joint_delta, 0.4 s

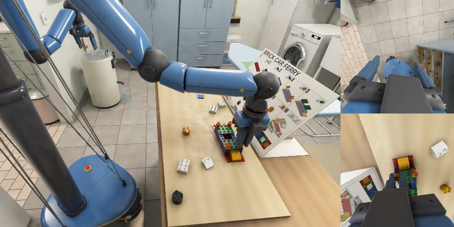R joints 68 35 59 0 -94 71, 285 -734 70, 0 0 -100, -65 76 0, 14. L joints 15 -3 129 0 -114 5, 412 304 160, 21 6 -98, 34 -94 2, 94. Torso joints 781. Base. Camera -226 -781 531, 65 45 -61, 59 -81 2

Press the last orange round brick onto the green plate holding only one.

R501503487500511499486 L499500500500500501500 B500500500
